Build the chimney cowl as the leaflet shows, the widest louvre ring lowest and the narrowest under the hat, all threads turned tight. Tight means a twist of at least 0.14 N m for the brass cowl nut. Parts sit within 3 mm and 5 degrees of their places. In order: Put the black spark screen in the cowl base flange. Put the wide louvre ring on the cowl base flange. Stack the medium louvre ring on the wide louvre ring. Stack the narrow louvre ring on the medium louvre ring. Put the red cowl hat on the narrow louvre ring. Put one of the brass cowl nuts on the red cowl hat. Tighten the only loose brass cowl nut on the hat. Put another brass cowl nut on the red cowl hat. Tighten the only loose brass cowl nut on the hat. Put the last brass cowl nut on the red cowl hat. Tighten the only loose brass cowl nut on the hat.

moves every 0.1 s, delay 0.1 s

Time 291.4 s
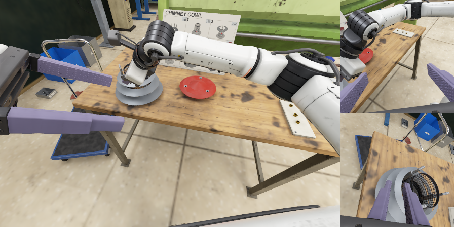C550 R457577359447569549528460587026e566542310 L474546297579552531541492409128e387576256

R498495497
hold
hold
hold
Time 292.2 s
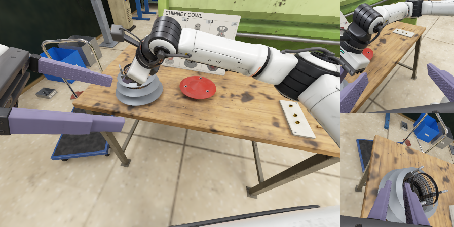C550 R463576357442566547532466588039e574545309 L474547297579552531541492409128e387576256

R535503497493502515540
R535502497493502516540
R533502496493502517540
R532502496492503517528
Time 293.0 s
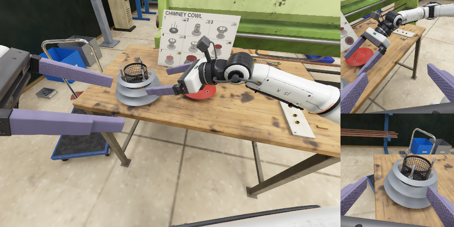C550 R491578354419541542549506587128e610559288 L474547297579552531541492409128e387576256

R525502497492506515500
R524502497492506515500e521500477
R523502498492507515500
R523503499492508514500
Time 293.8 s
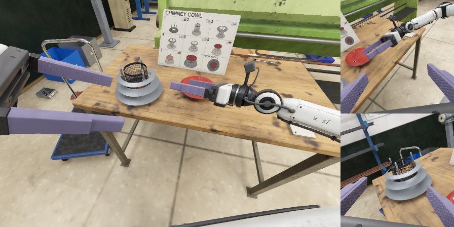C550 R512579353418515555554550568128e625560269 L474547297579552531541492409128e387576256

R517504501491510513500
R517505501491510513500
R517504502492511512500
R516506503492511511500
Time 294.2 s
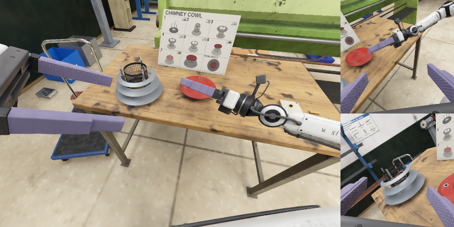C550 R519581353425508566552569551128e628559264 L474547297579552531541492409128e387576256

R516506504491511511500
R514506503491511511500
R514506504492512511500
R513507504492512511500
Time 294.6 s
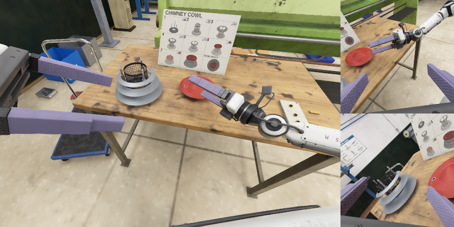C550 R526584355436506577546583532128e629559262 L474547297579552531541492409128e387576256

R512507505492512511500
R512506505492512511500
R511506504492512511500
R511507505492513510500
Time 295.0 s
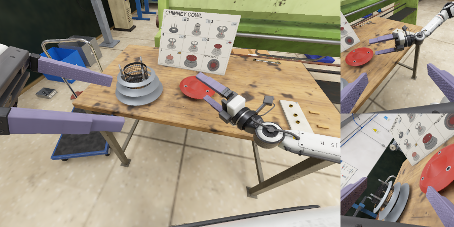C550 R532587357451506587535593513128e628561263 L474547297579552531541492409128e387576256

R511507505492513510500
R510507505492513511500
R510507506492513511500e492509508
R509507505493513510500
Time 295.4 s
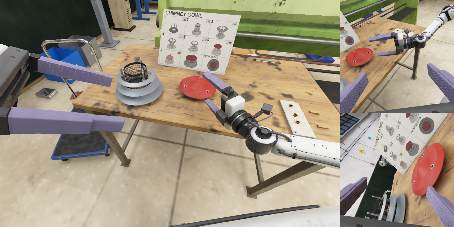C550 R536590359467511594520598495128e625566265 L474547297579552531541492409128e387576256

R508506505494512510500
R508506505494511509500
R506505503495509507500
R503503502497506504500
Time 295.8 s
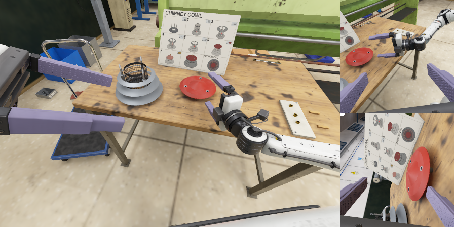C550 R540593361481516597505599484128e621570268 L474547297579552531541492409128e387576256

R501501501499503502500
hold
hold
R500502502
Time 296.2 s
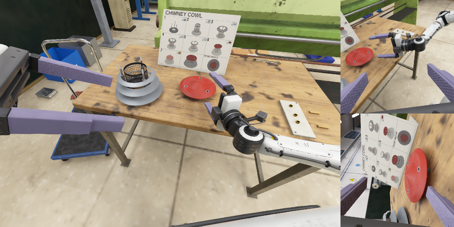C550 R540593362484517597503599483128e620571268 L474547297579552531541492409128e387576256

R500505505
R499509509
R498512513
R497513515
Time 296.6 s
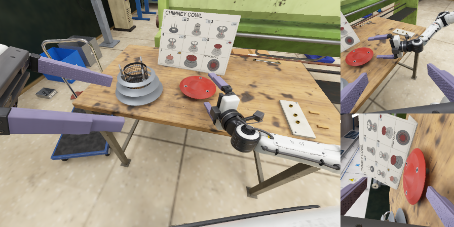C550 R539597365484517597503599483128e618573269 L474547297579552531541492409128e387576256

R497511516
R497507516
R498503516
R497501516
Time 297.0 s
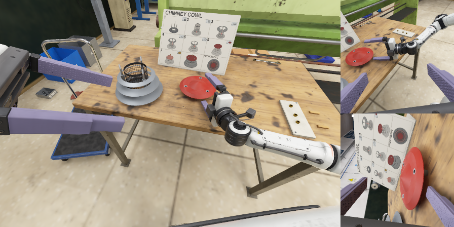C550 R538600373483517597503599483128e615576272 L474547297579552531541492409128e387576256

R498500516
R498500515
R498500514
R498500510
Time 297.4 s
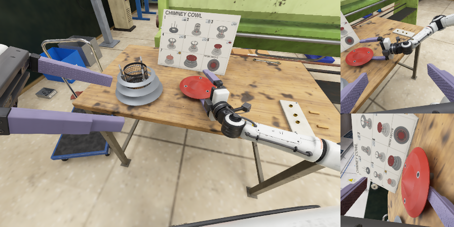C550 R537600379483517597503599483128e611577275 L474547297579552531541492409128e387576256

R499501506e497497506
R500500503e499497504
hold
hold
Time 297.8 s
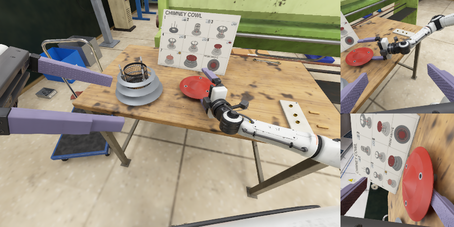C550 R537600381484517597503599483128e611576277 L474547297579552531541492409128e387576256

hold
R500500501500500500460
R499499502501500500460
R499497503502500500460
R499496503503500500500
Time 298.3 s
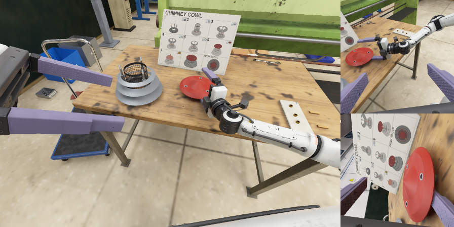C550 R537600382484516597503599485119e610577277 L474547297579552531541492409128e387576256

R499495504504500501460
R499496504504500501460
R499496504504500501460
R499495505504500501460
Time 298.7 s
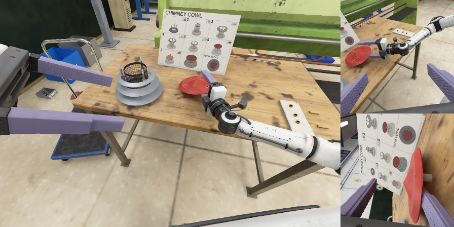C550 R536598384483509598501600491086e609578277 L474547297579552531541492409128e387576256

R499496504503500500460
R500497502502500500460
R500495501502500500460
R500491501503500501460
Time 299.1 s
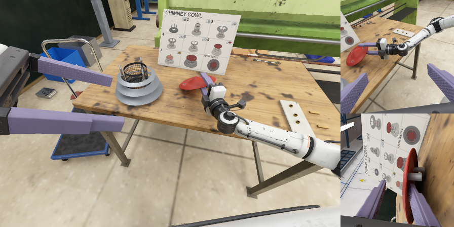C550 R536596385484506598501600495035e608579277 L474547297579552531541492409128e387576256

R499484500504500501465
R499477500506500501500
R500471500508500501500
R501470500508500501500
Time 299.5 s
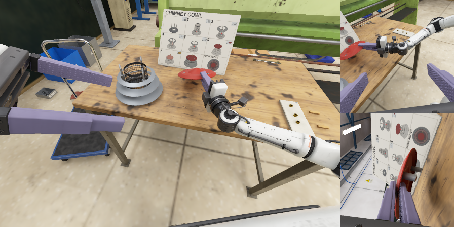C550 R536588385483497599500600503008e609579276 L474547297579552531541492409128e387576256

R500476500507500501500
R500484500505500501500
R500492500503500501500
hold
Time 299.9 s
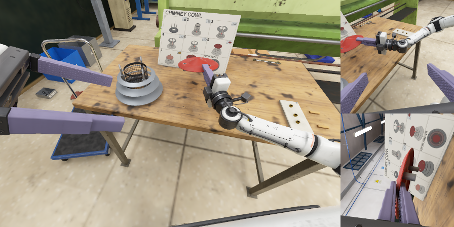C550 R536580385483491598499600509007e609578277 L474547297579552531541492409128e387576256

R500499500502500500500
hold
hold
R493494498503500501500
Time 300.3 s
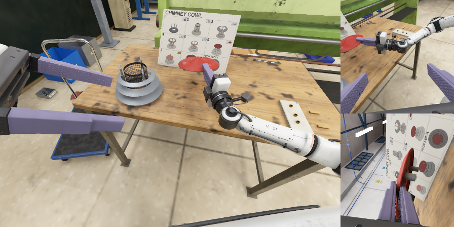C550 R536581385483491598499600509007e609578276 L474547297579552531541492409128e387576256

R484489497504500502500e490503507
R472482496506499503500
R462475495508499504500
R456473492508498504500
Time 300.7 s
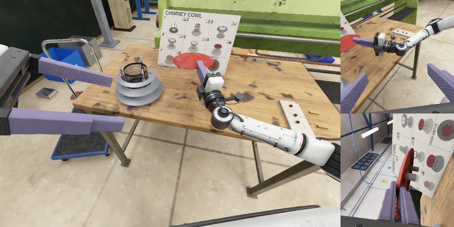C550 R525574383484482597495598517007e601582281 L474547297579552531541492409128e387576256

R453473491508498503500
R451476491508498503500e463509516
R449480491507498502500e461506516
R448485491505498501500
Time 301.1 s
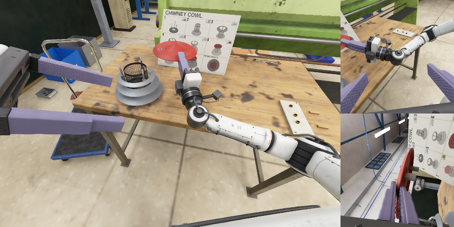C550 R503564379482472594490596527007e584586287 L474547297579552531541492409128e387576256

R448490491504498500500
R448496492
R448501494501499499500e454501506
R449506495500499498500e455498504
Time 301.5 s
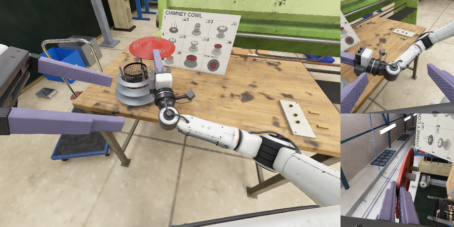C550 R480562376481470593490595529007e564588290 L474547297579552531541492409128e387576256

R454509495499499498500e459498501
R467507496499499498500e470498500
R479505498e481499499
R491502499e490499500
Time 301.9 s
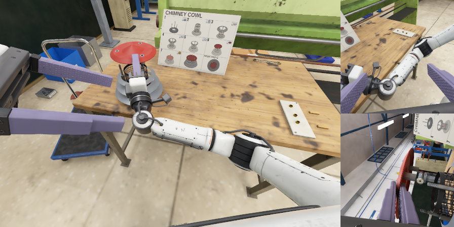C550 R464565375480472594493596527007e550588290 L474547297579552531541492409128e387576256

Re497500500
R501499500
hold
R500499500501501500500
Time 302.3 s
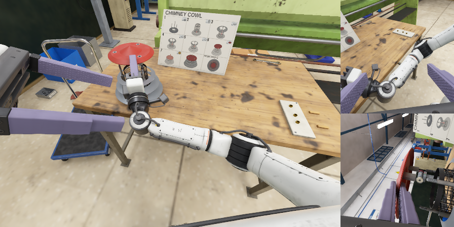C550 R464566375479472594493596527007e550588290 L474547297579552531541492409128e387576256

R500500500
R501502500
R502505500
R501507500
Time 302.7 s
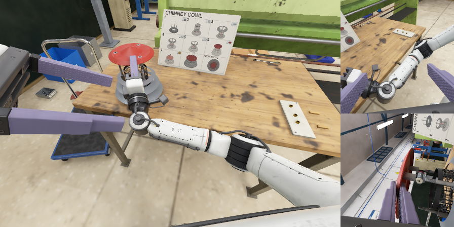C550 R464567375480472594494596527007e549588290 L474547297579552531541492409128e387576256

R501507500
R501506499
R501505499
R500505500
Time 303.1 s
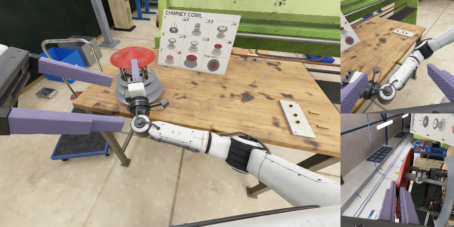C550 R464571375480472594494596527007e550589289 L474547297579552531541492409128e387576256

R500505500
R500506499
R500510500500500500500
R500514500
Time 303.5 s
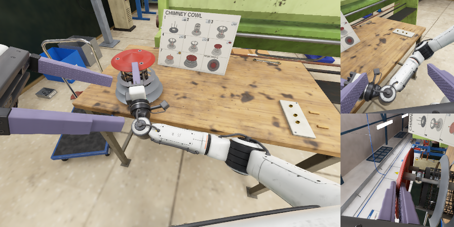C550 R464574375480473594494596526007e549590288 L474547297579552531541492409128e387576256

R500517499
R500518499
R500514500
R500510500
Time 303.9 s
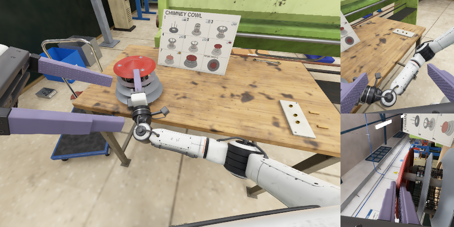C550 R464582375480473594494596526007e548591286 L474547297579552531541492409128e387576256

R500506499
R500503499
R500500500
hold
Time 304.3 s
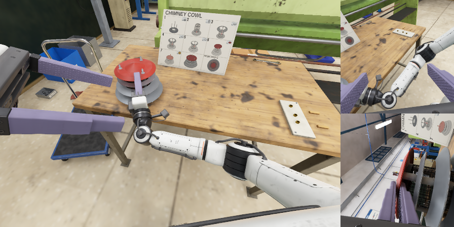C550 R464584375480473594494596527007e548592286 L474547297579552531541492409128e387576256

hold
R500500500500500500523
hold
hold
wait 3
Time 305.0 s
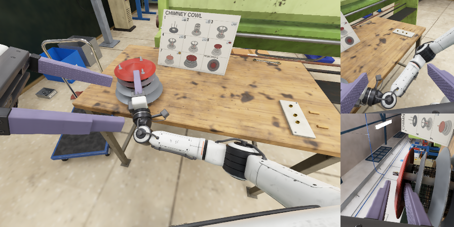C550 R464584375480472594494596527030e548592286 L474547297579552531541492409128e387576256

R501501499
R502501496
R503500491e506502500
R504499485e508503498
R505499482e509506495
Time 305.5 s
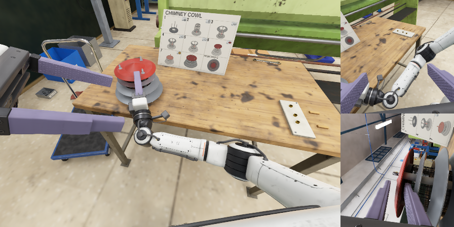C550 R465584372480473594494596527030e550593285 L474547297579552531541492409128e387576256

R505500480e509507494
R505497480
R506492480
R508486481499501500500
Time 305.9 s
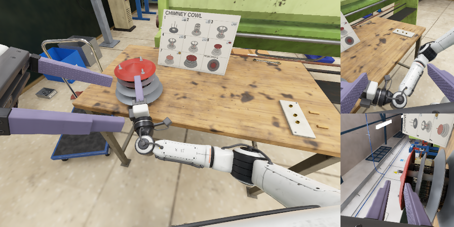C550 R467583363480473594494596526030e555596283 L474547297579552531541492409128e387576256

R511481484498501500500
R519485490495500501500
R531495496490501501500
R542502502486502501500e535500497
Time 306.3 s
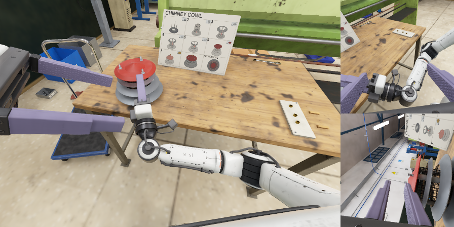C550 R475577357480479596493598520030e564597281 L474547297579552531541492409128e387576256

R548509505484502502500e539497498
R551512506483502502500e540495496
R553512506483503501500e539493495
R553511505482504501500e537489496
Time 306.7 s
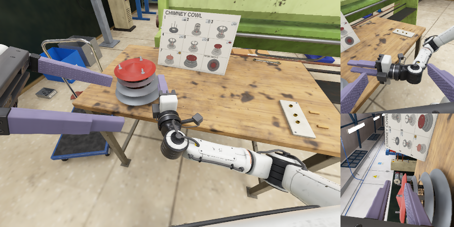C550 R496581359483504599492600495030e582595279 L474547297579552531541492409128e387576256

R552511504482504501500
R552511503482504501500
R553511502482504501500
R553510501482504501500
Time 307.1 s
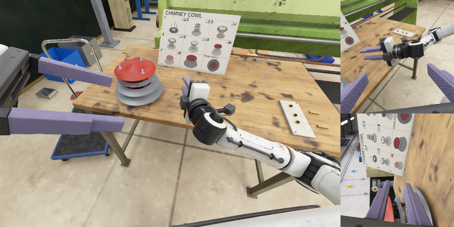C550 R520585361488530595489594468030e598588277 L474547297579552531541492409128e387576256

R553509499482504501500
R552508498482504501500
R553509497482505501500
R553509496482505501500e532469488
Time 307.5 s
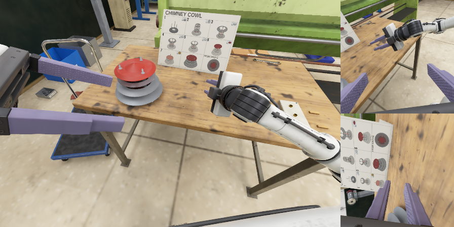C550 R543589361493555584486582445030e614576273 L474547297579552531541492409128e387576256

R552508495482504502500
R552507493482504502500
R552508491482504502500
R552507490483504502500
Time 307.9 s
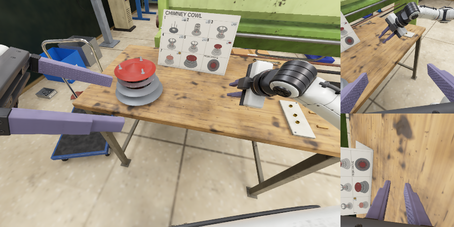C550 R567593358496575566480564426030e626563266 L474547297579552531541492409128e387576256

R551506489483505502500
R551506487483505502500
R551506486483504502500
R551506484483504502500
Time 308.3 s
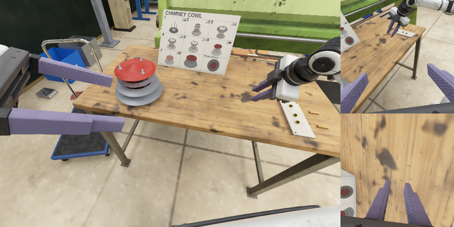C550 R590595353497589545473543414030e631553261 L474547297579552531541492409128e387576256

R550505483483505501500
R550505481484505500500
R549505479484505500500
R548505478485505499500
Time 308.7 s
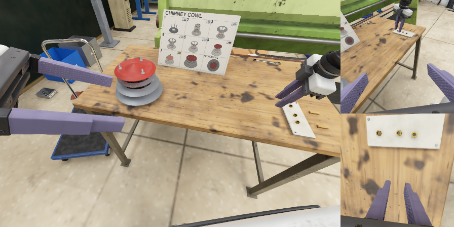C550 R613598345497598521466519408030e632550260 L474547297579552531541492409128e387576256

R545505478486505498500
R537504480488504498500
R525503486492503498500
R514502493496502498500
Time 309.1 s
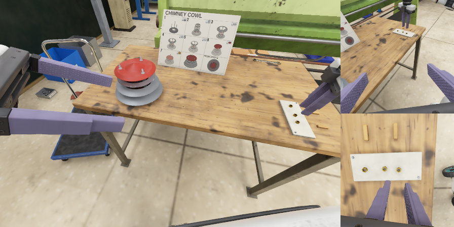C550 R630599336499600502460501408030e631550262 L474547297579552531541492409128e387576256

R505500497
hold
R500500500
hold
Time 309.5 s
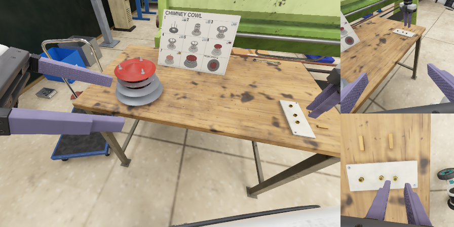C550 R633599335500600500459500409030e631550262 L474547297579552531541492409128e387576256

hold
R500504501500500500495
R500509501
R500517502
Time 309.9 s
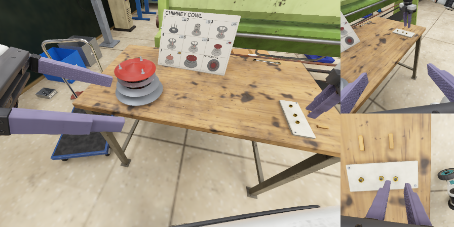C550 R633601335500600500459500409030e631550262 L474547297579552531541492409128e387576256

R500522502
R500524502
R501523502
R501519502
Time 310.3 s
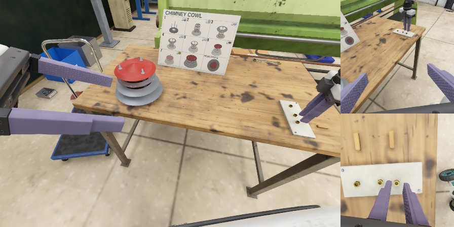C550 R633612336500600500459500409025e631553262 L474547297579552531541492409128e387576256

R500514501
R500508500
R500504500
hold
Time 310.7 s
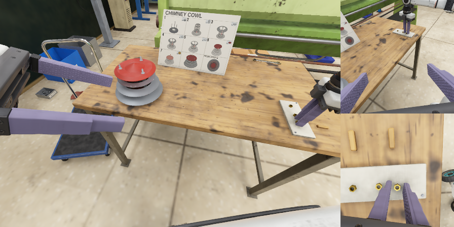C550 R633616336500600500459500409025e631554261 L474547297579552531541492409128e387576256

hold
hold
R500500500500501500484
hold
hold
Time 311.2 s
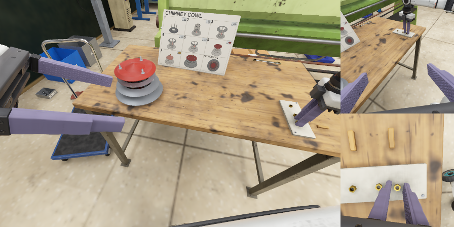C550 R633616336500600500458500409025e631554261 L474547297579552531541492409128e387576256

hold
hold
hold
R500498500
R500494500
